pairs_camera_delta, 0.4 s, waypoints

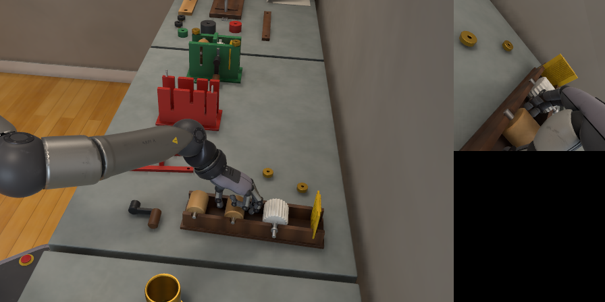R 19 114 915, -3 77 64, 99 11 -9, 54, tips 13 6 104, 20 73 105, 5 73 105, -9 34 56. Base. Camera 1515, 4 -77 -64

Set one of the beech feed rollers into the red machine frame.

position x=+0 y=+0 z=+0 grip=-11 thumb thumb_x=+0 thumb_y=+5 thumb_z=+0 index index_x=+0 index_y=-5 index_z=+0 middle middle_x=+0 middle_y=-5 middle_z=+0 ring ring_x=+0 ring_y=+0 ring_z=-1
